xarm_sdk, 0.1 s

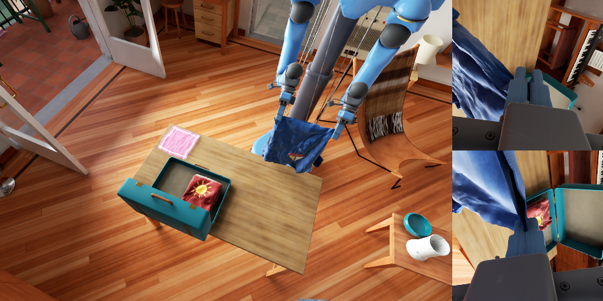R 515 -135 434, 67 4 -74, 74 0 67, 3. L 514 138 435, 67 -4 -74, 74 1 67, 8. Base. Camera 1307 -118 1310, -50 -17 -85, -39 92 4
right.set_servo_cartesian([515.2, -134.8, 434.3, 137.9, -1.7, 91.7])
right.set_gripper_position(29)
left.set_servo_cartesian([513.6, 137.5, 434.9, 137.8, 1.7, 88.8])
left.set_gripper_position(68)
base.move(0.0, 0.0, 0.0)

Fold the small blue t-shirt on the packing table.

right.set_servo_cartesian([515.4, -134.8, 413.0, 138.1, -1.7, 91.7])
right.set_gripper_position(52)
left.set_servo_cartesian([515.2, 138.0, 413.7, 138.1, 1.8, 88.8])
left.set_gripper_position(54)
base.move(0.1, 0.0, 0.0)
